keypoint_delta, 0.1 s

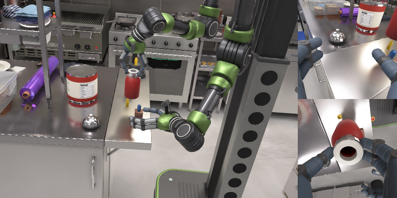R -27 456 1075, 1 100 0, 99 0 -13, 38, tips 0 -27 145, 12 28 146, -12 28 146. L 16 547 873, -86 17 47, 48 0 88, 81, tips 0 50 146, 12 -48 147, -12 -48 147. Base. Camera 652, 4 48 88, 100 -9 0

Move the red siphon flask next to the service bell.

R478508437514499499484500500t500517495i500487497m500485496 L500500500502500504498500496t500500500i500500500m500500500 B500500500
